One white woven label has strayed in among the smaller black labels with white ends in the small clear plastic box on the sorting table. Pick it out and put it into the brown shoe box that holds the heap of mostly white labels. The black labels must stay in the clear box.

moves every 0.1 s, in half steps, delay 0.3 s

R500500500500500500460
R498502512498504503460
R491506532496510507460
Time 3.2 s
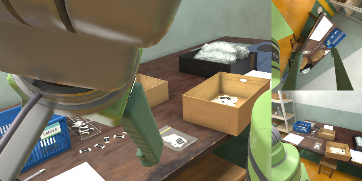C521 R481545330483565574408463512140e529404292

R485510551493514512500
R481512567493518517460
R480512581491524520460
R477516590489526524460
R474516595488528525460
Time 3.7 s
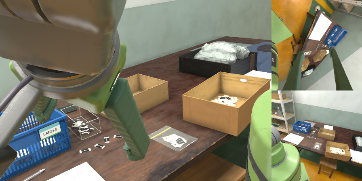C521 R478547339485567573412457522120e528404295

R476516596489528524460
R476518596489528524460
R476518596490528526460
R476518596490528526460
R476518596491528525460
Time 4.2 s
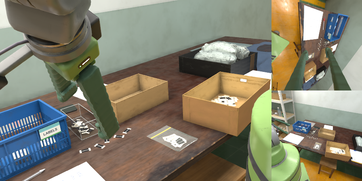C521 R471551364490573568432445549082e522404310

R476518596491528525460
R474518595488528525500
R476518596488528525500
R476520596491528525500
R474522595491528525500
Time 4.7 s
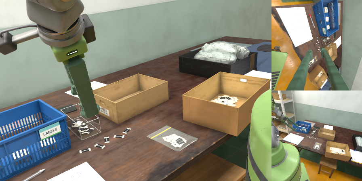C521 R464557392491579561462440571037e517407327

R474522595491528525500
R476522596491528525500
R474522595488528525500
R472524595488528525500
R472524595491528525500
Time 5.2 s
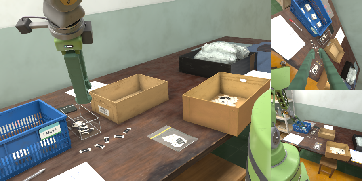C521 R457563418490583555497445583020e513414345

R472526595491528525500
R470528595488528525500
R470530595488528525500
R470532595491528525500
R469532593491528525500
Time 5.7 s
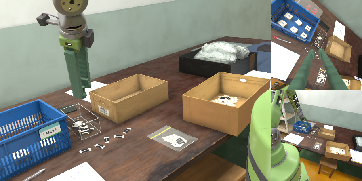C521 R450571444485587548532459585020e511424363

R467536592490528526500
R466540589490528526500
R466544584491528525500
R467546575492526523500
R469544560493522521500
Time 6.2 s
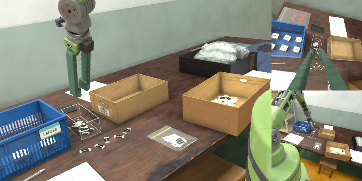C521 R442580470478588542562479576020e508441380

R475538545495518518500
R478530531498514512500
R486520517500508509500
hold
hold
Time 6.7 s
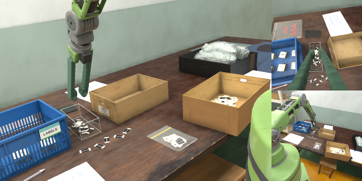C521 R434592487472587540579498561020e506462392

R498498499
R497500501500500500500
hold
R497502501
R483512506
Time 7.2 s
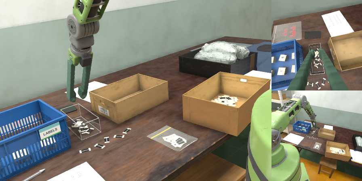C521 R433593488470586540581500559020e506465394

R472524514
R471542518500502500500
R477554517
R484558512
R493556508
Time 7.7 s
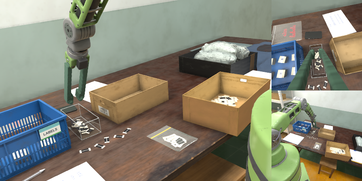C521 R428597491471587540581500559020e504471394

R500548504
R502542505
R502536505
R501530503
R502524501
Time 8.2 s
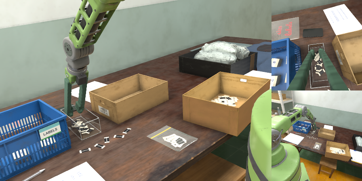C521 R426612493471587540581500558020e502488396

R500522500
R499520502
R499516502
R500516500
R500514500
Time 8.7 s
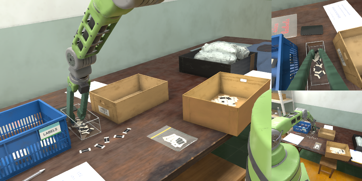C521 R426620494471587540581500558020e502496397

hold
hold
R501512498500500500490
R501512498500500500490
R501512498498500499490
hold
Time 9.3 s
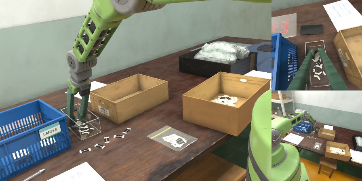C521 R426621494470586541581500558020e502499397

R504512497499502497493
R504512497501502498495
R502512497500500500500
hold
hold
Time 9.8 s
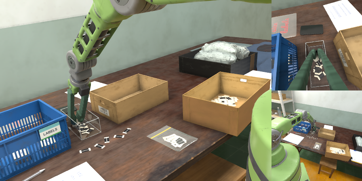C521 R426622494471586541581500558006e501499397

hold
hold
hold
hold
hold
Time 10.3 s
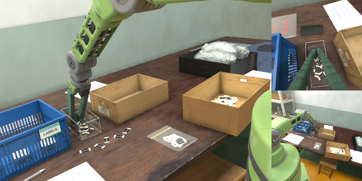C521 R426622494470586541582500558001e501499397

hold
hold
hold
hold
hold
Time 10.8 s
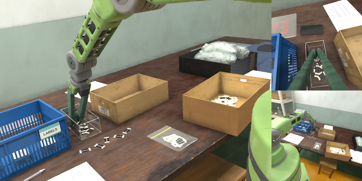C521 R426622494470586541582500558000e501499397

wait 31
R502508497
R502500497
R501490498
R500478500
R501468498
R502460497
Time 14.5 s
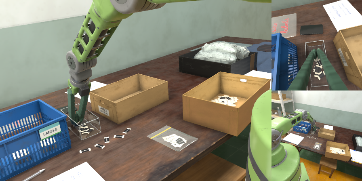C521 R426622494471586541581500558000e501498397

R503450495
R504440489
R507434483
R513438477
R515448474
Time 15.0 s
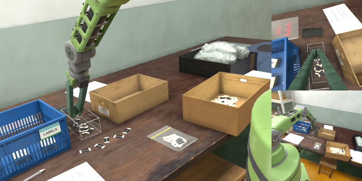C521 R426612493470586541581500558000e502488397

R513462477
R512474484
R507488492
hold
hold
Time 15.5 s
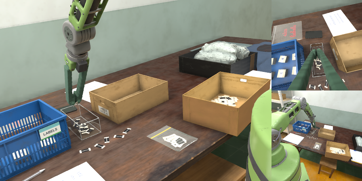C521 R429596487470586541581500558000e504468393

R500500500
hold
R505488498
R513470498
R526452499
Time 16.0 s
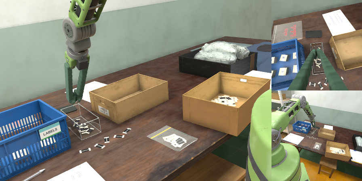C521 R430595486471586541581500558000e504466393

R542444498498502499500
R562442500497506498500
R578446505497506498500
R588454506498508499500
R596464508497510498500
